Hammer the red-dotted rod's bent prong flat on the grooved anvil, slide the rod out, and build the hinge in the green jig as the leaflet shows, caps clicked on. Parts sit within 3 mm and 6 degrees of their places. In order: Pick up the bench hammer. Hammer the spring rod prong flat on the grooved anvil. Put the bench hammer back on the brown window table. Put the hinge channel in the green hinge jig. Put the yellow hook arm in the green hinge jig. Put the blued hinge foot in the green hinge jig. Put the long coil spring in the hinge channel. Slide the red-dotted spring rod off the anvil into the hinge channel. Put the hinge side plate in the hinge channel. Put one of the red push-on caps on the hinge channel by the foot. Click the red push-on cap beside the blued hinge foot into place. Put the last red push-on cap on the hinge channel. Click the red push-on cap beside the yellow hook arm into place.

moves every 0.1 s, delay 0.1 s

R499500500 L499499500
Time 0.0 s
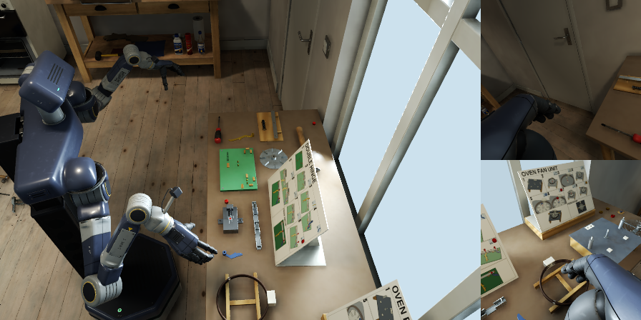C548 R469740384540582541562509422096t515488623i521606624m504606625r487607622l472604602e393756350 L418735593534593491445512417096t515512623i521394624m504394625r487393622l472396602e330746571

R498499500500497499500
R497498499501494498500
R496497499502490498500 L499500499
R496496500503485497500
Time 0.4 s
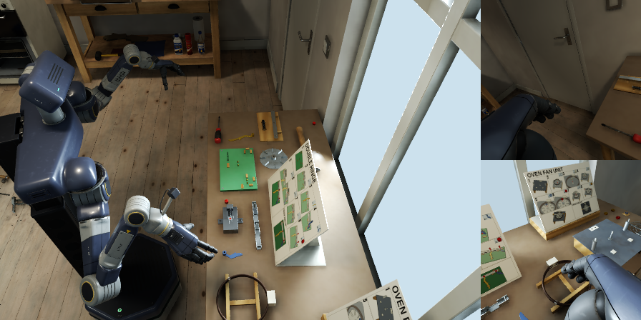C548 R468740384538581544567509426096t515488623i521606624m504606625r487607622l472604602e392757351 L418735593534593491445512417096t515512623i521394624m504394625r487393622l472396602e330746571

R496495500503483496500e496516514
R495495500503483496500e505519519
R495496500503483496500e506515515
R496496500504482497500e501507507
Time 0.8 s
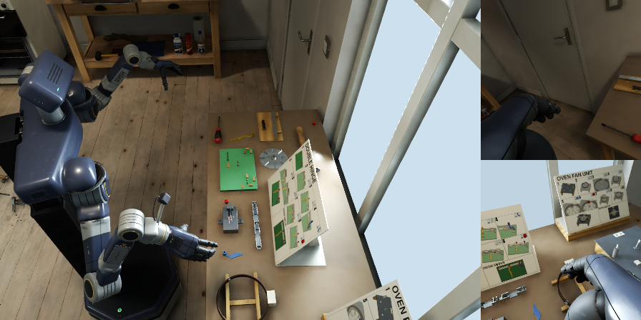C548 R466738385530577557584508446096t515488623i521606624m504606625r487607622l472604602e390763356 L418735593534593491445512417096t515512623i521394624m504394625r487393622l472396602e330746571

R496496500504482497500e499502502
R495496500504483497500
R495496500504483497500
R496495501504483497500
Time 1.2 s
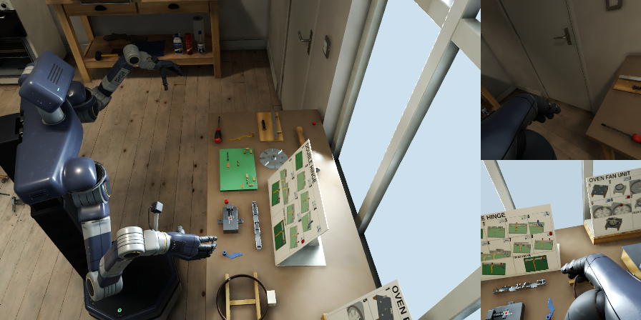C548 R464736385516572567596506471096t515488623i521606624m504606625r487607622l472604602e390765358 L418735593534593491445512417096t515512623i521394624m504394625r487393622l472396602e330746571

R496495501505483498500
R496496501505482498500
R496496501504482499500
R497495501504483499500e506491492
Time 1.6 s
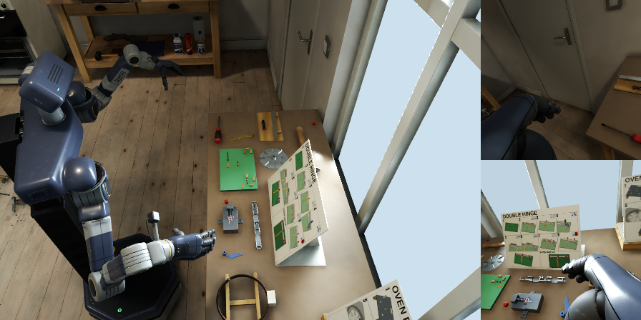C548 R462734386499567574600504498096t515488623i521606624m504606625r487607622l472604602e393764357 L418735593534593491445512417096t515512623i521394624m504394625r487393622l472396602e330746571

R497495501505483499500e505489491
R496496501505483500500e508490493
R496496502505483500500e512492495
R496496502505483500500e513492497
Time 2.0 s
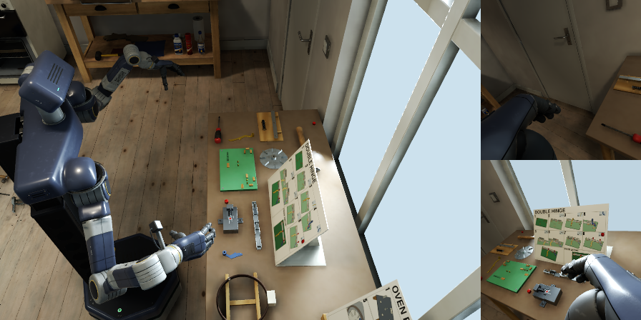C548 R460732387479562576597502525096t515488623i521606624m504606625r487607622l472604602e396759354 L418735593534593491445512417096t515512623i521394624m504394625r487393622l472396602e330746571

R497496501504486500500e511492497
R497497501503489500500e506493496
R498498501502493500500
hold
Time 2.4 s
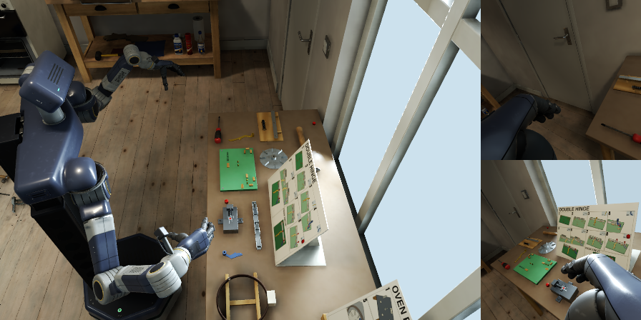C548 R459731387464557574590500544096t515488623i521606624m504606625r487607622l472604602e401756352 L418735593534593491445512417096t515512623i521394624m504394625r487393622l472396602e330746571

hold
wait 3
R498500499
hold
R498499500
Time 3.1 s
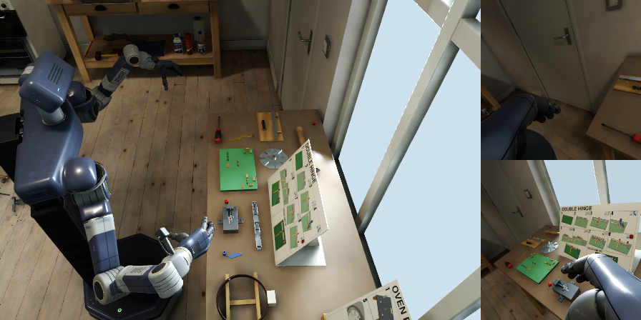C548 R459731387463557573590500544096t515488623i521606624m504606625r487607622l472604602e401756352 L418735593534593491445512417096t515512623i521394624m504394625r487393622l472396602e330746571

hold
hold
L499498500
R499494500e499493499 L499493500e500494500
R499485500e499485499 L499486499e500486500
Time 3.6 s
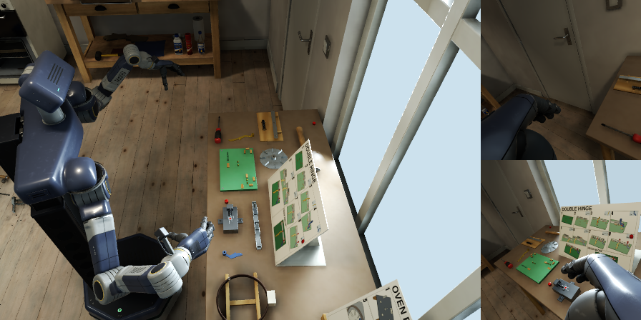C548 R459730388463557573590500544096t515488623i521606624m504606625r487607622l472604602e401755352 L418735593534593491445512417096t515512623i521394624m504394625r487393622l472396602e330745572

R498480499e500480499 L498480499e500481500
R498480499e500480500 L498480500e500481500
R499485500e500484501 L499485500e500485499
R499493500 L499493500
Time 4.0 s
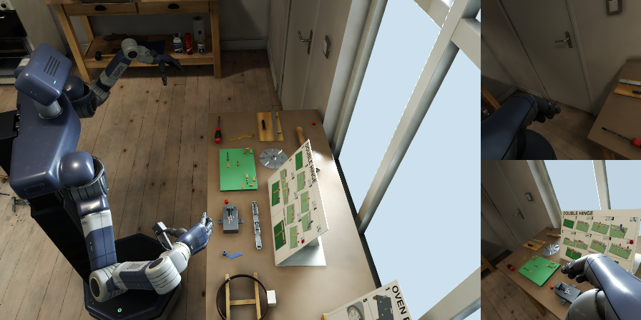C548 R459723387463557573590500544096t515488623i521606624m504606625r487607622l472604602e401748352 L418727593534593491445512417096t515512623i521394624m504394625r487393622l472396602e330738572

hold
hold
R499499500
hold
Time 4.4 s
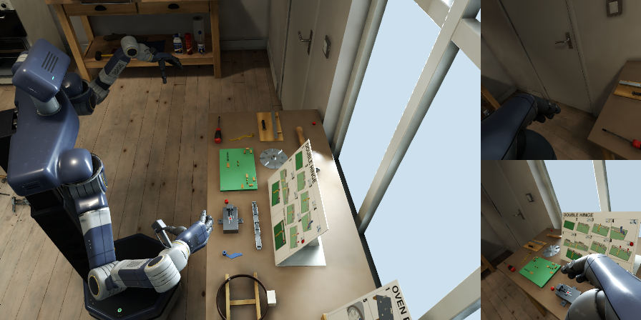C548 R459721387463557573590500544096t515488623i521606624m504606625r487607622l472604602e401746352 L418726593534593491445512417096t515512623i521394624m504394625r487393622l472396602e330737571

hold
B503500500
B509500500
B516500501
B523500501
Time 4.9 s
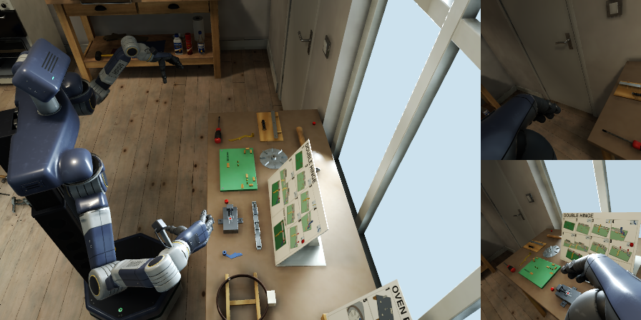C548 R459721388464557574590500544096t515488623i521606624m504606625r487607622l472604602e402746353 L418725593535593491445512417096t515512623i521394624m504394625r487393622l472396602e331737572

B529500501
B534501501
B539501502
B544501502
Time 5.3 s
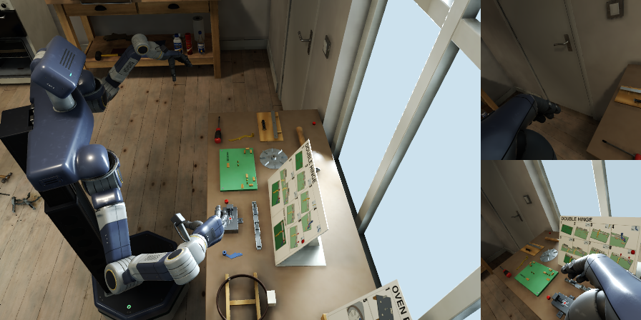C548 R472721393463557573589500545096t515488623i521606624m504606625r487607622l472604602e414746357 L430725598534593491445512417096t515512623i521394624m504394625r487393622l472396602e342737577

B549500502
B552500502
B555501503
B558501503
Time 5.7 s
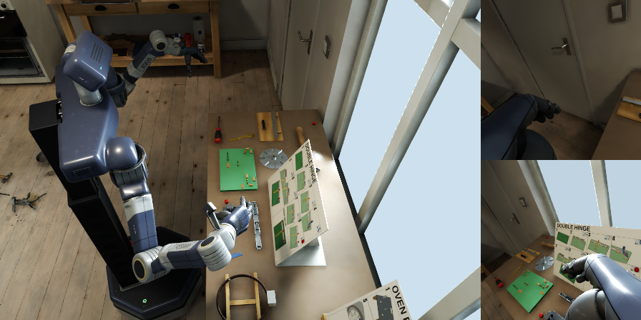C548 R494721403463557573589500545096t515488623i521606624m504606625r487607622l472604602e440746369 L451726608534593491446512417096t515512623i521394624m504394625r487393622l472396602e366737587

B560500502
B560500502
B561501503
B561501503
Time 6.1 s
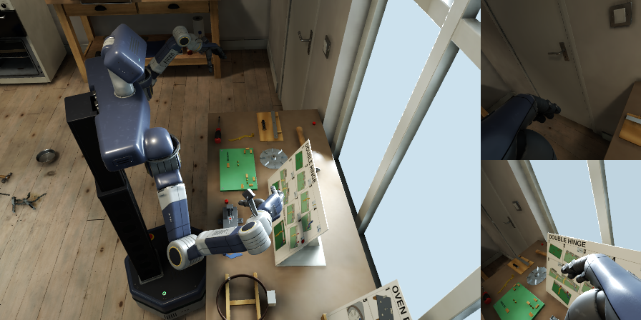C548 R516721413462557573589501546096t515488623i521606624m504606625r487607622l472604602e459746377 L472726618534593491446512416096t515512623i521394624m504394625r487393622l472396602e384737595

B560501502
B557501502
B555501502
B552500502
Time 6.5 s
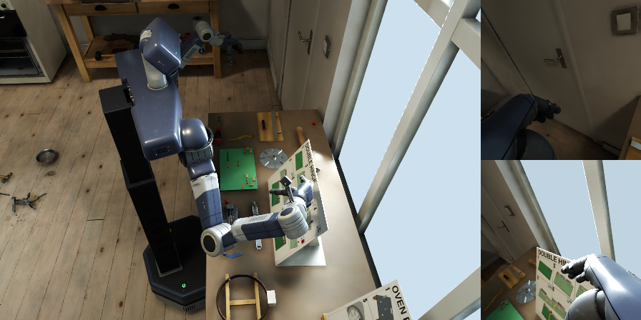C548 R541721425461557572588501547096t515488623i521606624m504606625r487607622l472604602e484746388 L495726629534594492447512416096t515512623i521394624m504394625r487393622l472396602e407737605

B548500502
B544500502
B539501502
B534501502
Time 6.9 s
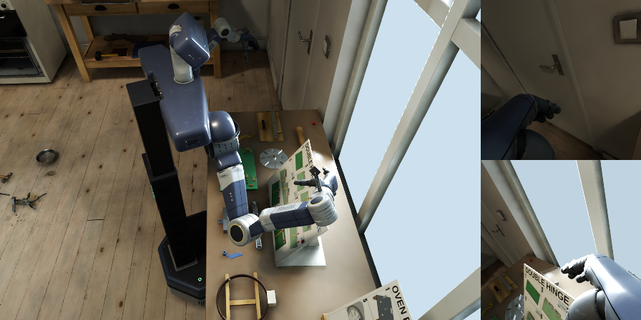C548 R561721434461557572588501547096t515488623i521606624m504606625r487607622l472604602e504746397 L514726638534594492448512416096t515512623i521394624m504394625r487393622l472396602e426737614

B528500501
B522500501
B515500501
B509500500
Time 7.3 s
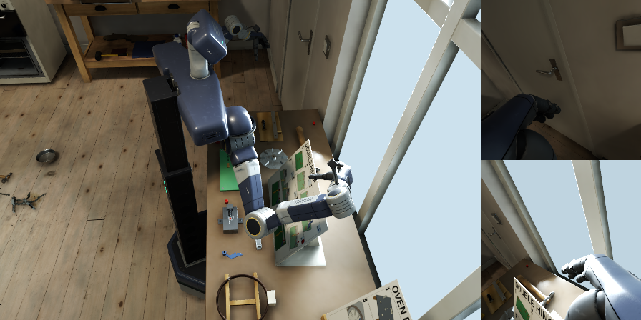C548 R573721440461557572588501548096t515488623i521606624m504606625r487607622l472604602e516746402 L525726644534594492448512415096t515512623i521394624m504394625r487393622l472396602e438737619

hold
hold
hold
hold
